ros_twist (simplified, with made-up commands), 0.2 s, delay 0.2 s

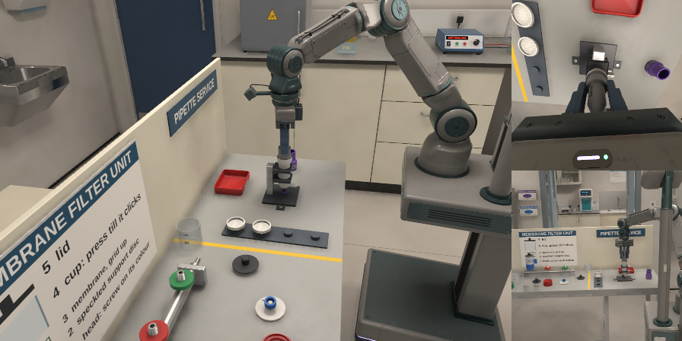R 497 332 160, 0 0 -100, 30 -95 0, 32. Camera 253 1235 612, 30 -82 -49, -95 -33 -3

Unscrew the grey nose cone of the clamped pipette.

twist: {linear: {x: 0.000, y: 0.000, z: 0.000}, angular: {x: -0.03, y: -0.01, z: 0.38}}
gripper: {position: 0.000}
